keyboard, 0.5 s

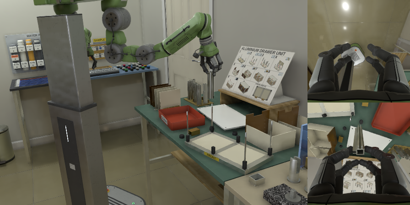R 276 300 1387, 26 95 18, -56 0 83, 21, tips 18 -19 146, 18 19 146, -18 7 142, -18 -6 143. L -509 381 2138, 0 100 0, 93 0 35, 40, tips 18 28 147, 18 -28 147, -18 -28 147, -18 27 146. Base. Camera 621, -2 30 95, 100 6 0

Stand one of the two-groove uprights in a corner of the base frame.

R> a1 f5 s33 i1 x15 L> x1
